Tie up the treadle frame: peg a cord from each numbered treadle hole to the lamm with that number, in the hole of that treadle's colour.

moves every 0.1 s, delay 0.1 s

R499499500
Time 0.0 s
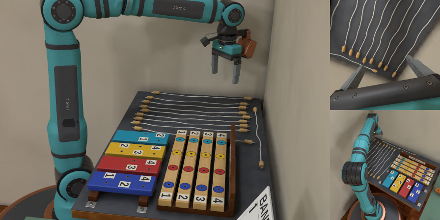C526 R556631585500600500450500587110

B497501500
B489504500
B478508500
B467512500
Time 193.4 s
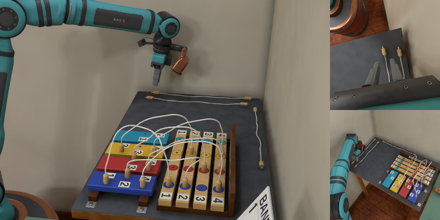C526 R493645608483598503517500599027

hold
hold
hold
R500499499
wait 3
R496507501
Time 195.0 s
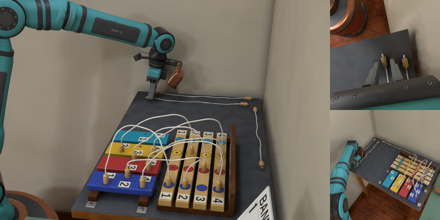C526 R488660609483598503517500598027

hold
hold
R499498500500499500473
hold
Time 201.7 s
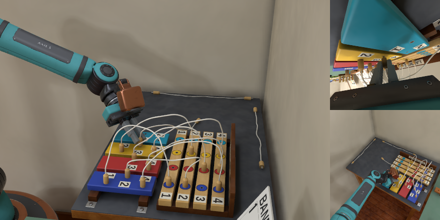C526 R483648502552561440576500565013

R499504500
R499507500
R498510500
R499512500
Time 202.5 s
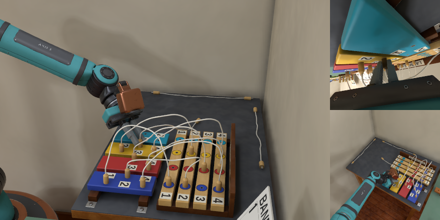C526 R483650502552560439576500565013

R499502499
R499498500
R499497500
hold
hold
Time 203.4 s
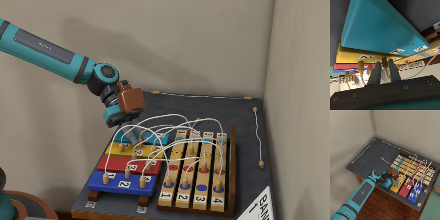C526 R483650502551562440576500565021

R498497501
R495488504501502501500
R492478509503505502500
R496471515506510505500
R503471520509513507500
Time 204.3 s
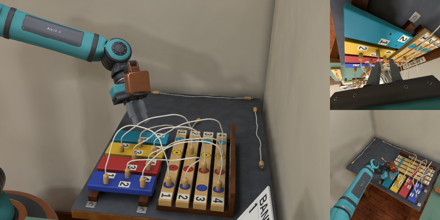C526 R486637512531576443588500547027

R523494524513516506500
R523495524514517505500
R524497524514516504500
R524498525514516503500
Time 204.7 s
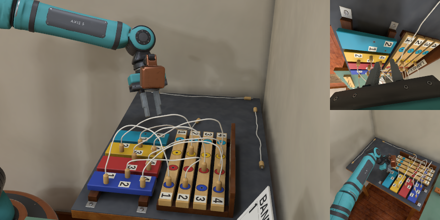C526 R495635521514586452596500528027

R524499525515516503500
R524499525515516502500
R524499525515516502500
R524499525515516501500
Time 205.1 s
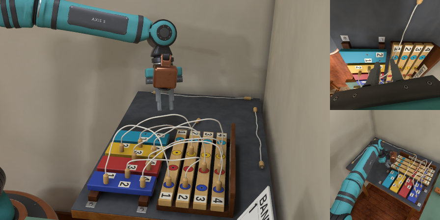C526 R503635529504593465599500510027

R524499525515516500500
R523500524515516499500
R523501524514516498500
R523503525514516497500
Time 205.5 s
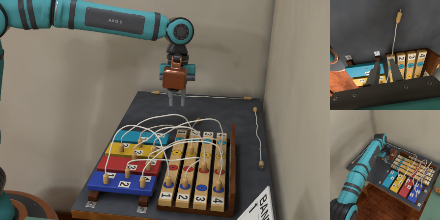C526 R513636539498599484599500488027

R523505525514516496500
R522507524515516496500
R522509522515516495500
R520513520513515495500
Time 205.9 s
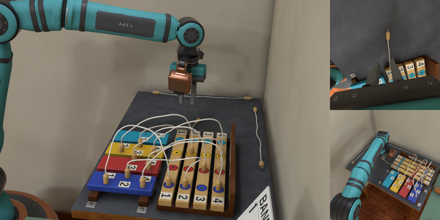C526 R522638547501600502595500468027

R515517516511513495500
R509517511508510496500
R503512505505506497500
hold
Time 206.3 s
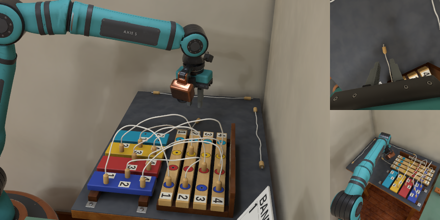C526 R527643552507599513589500455027

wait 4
R499498501
hold
hold
hold
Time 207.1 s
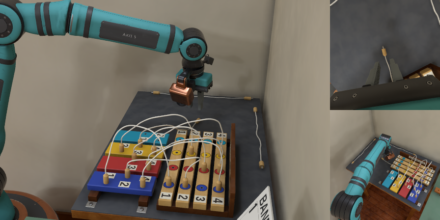C526 R527645553508599515588500453027

R500506503
R502515506
R504525510
R504528510
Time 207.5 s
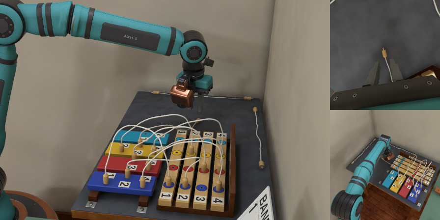C526 R528648554508599515588500453027

R503527508
R502523506
R501517504
R499513502
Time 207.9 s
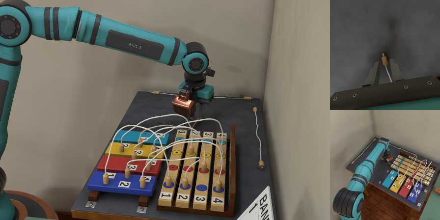C526 R530659557508599515588500453027

hold
R499502500
R499499500
R499499500501500500473
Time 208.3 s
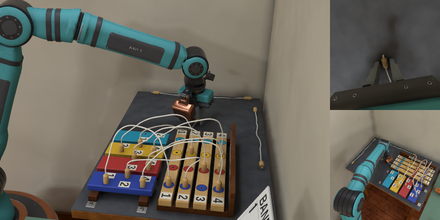C526 R530661557508599515588500453027

hold
hold
hold
R499497500
R499489500
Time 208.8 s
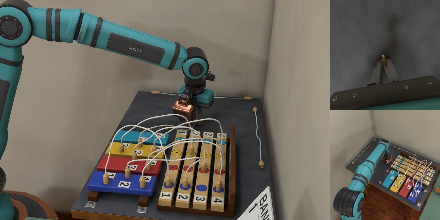C526 R530661557508598516588500453013

R499480500
R499473501
R499472501
R499479501
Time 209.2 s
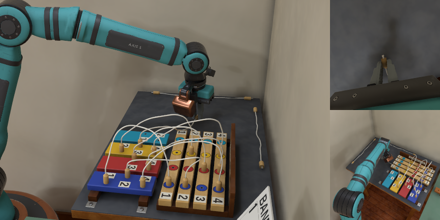C526 R530656557508598516588500453013

hold
hold
hold
R498487497497499501500
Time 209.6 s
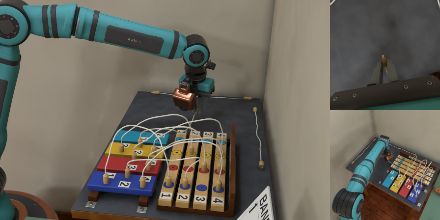C526 R530651557508598516588500453013

R498475493494498503500
R499463484489497505500
R499461475485496507500
R499464466482494508500
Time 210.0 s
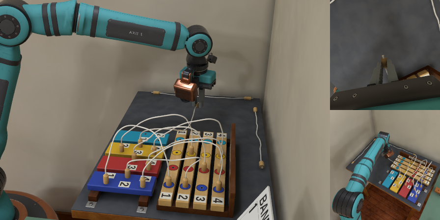C526 R530641552503600505590500456013

R499469460481494509500
R499478455480494509500
R500485452480494508500
R499491449480494507500
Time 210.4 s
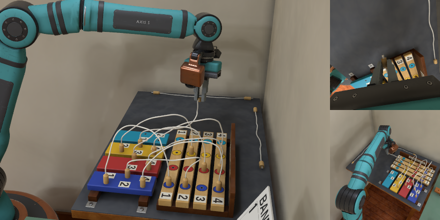C526 R530632537493598482593500463013

R499495447480493507500
R499498445479493507500
R500499445479494507500
R499500445479494506500
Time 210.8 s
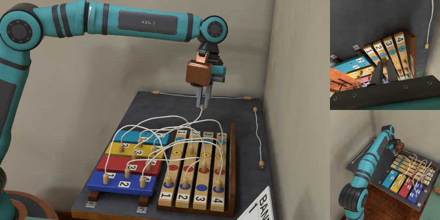C526 R530631518487590458595500470013

R499501445479494505500
R499502445479493505500
R500506447479493505500
R499517453480494504500
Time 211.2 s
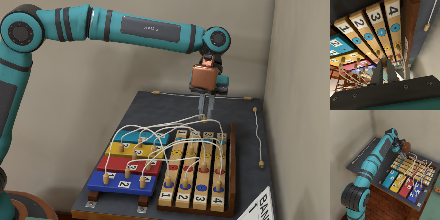C526 R530632501485578439597500477013

R498527461483495503500
R497531473487496502500
R498528484491497502500
R498517493
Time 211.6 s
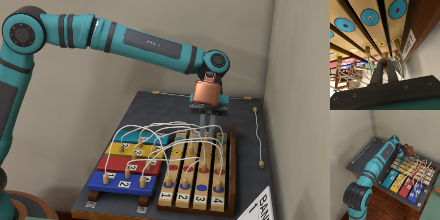C526 R529641488486564424598500482013

hold
hold
hold
hold
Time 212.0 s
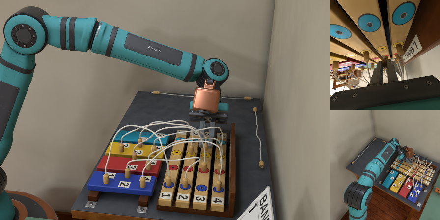C526 R529644487487561422599500483013

R499503502
R499508502
R499511502
R499510501
R499506500
